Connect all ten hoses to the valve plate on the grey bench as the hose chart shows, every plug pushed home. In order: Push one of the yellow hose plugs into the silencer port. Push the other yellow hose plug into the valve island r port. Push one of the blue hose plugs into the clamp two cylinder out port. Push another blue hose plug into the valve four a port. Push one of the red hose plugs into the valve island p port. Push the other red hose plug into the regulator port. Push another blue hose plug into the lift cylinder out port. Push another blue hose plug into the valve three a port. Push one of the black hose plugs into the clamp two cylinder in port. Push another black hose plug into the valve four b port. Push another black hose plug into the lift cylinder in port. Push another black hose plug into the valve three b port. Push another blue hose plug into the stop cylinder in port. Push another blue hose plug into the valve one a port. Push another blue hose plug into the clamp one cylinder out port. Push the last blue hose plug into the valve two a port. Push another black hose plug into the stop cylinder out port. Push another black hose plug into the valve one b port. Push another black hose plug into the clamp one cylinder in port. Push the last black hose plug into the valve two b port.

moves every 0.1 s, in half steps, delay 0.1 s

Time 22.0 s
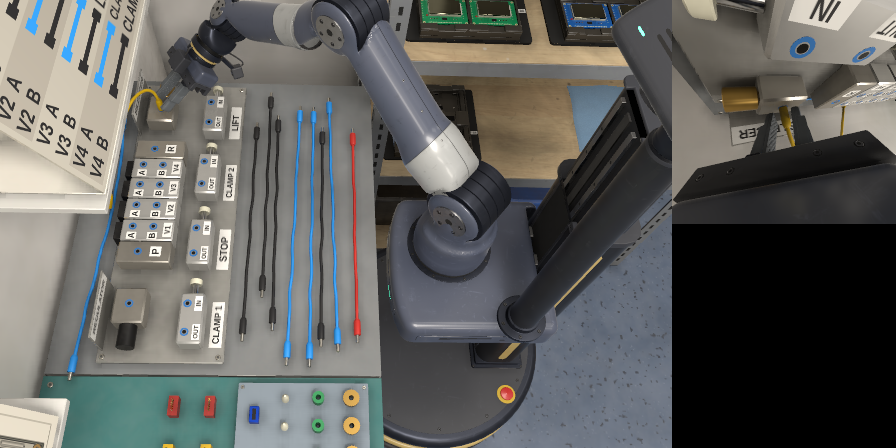C561 R418754457434565462551501414023e511669434

R514494502508520487500
R519488496511530479500
R521488491510538473500
R519484478510544471500
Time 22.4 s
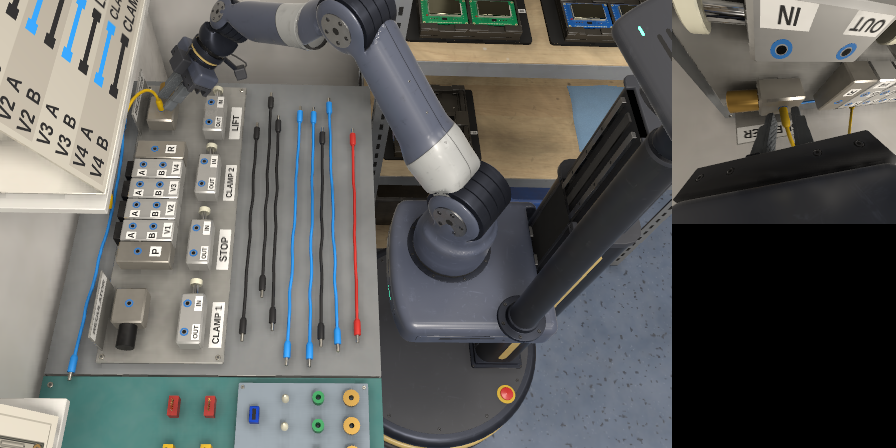C561 R420753457436572474538501408023e514663429

R514484468508546473500
R508484453503546476500
R501484444499548478500
R494486435497548479500
